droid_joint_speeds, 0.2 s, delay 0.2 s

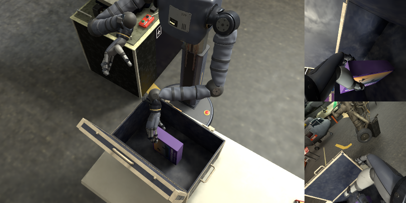R joints 64 30 -47 130 29 -102 142, 540 -61 631, 57 70 -42, 66 -70 -27, 96, tips 15 -12 123, 21 106 124, 4 106 125, -13 107 122, -28 104 102. L joints 29 16 -59 86 -16 -87 40, 542 148 197, 4 56 -83, -100 6 0, 79, tips 15 -1 125, 21 -95 126, 4 -97 125, -12 -97 122, -28 -97 106. Torso joints 883. Camera 1072 543 1625, -41 -32 -85, -57 82 -4

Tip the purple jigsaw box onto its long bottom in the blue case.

[0.00, 0.00, 0.00, 0.00, 0.00, -0.01, 0.00, 0.00, 0.000, 0.000, 0.000, 0.000, 0.000, 0.000, 0.000, 0.000, 0.000, 0.000, 0.000, 0.000, 0.000, 0.000, 0.000, -0.01, 0.01, 0.00, 0.01, 0.00, 0.00, 0.00, 0.25, 0.000, 0.062, -0.007, 0.000, -0.022, -0.005, 0.000, -0.014, 0.000, 0.000, 0.000, 0.000, 0.000, 0.000, 0.000, 0.000]
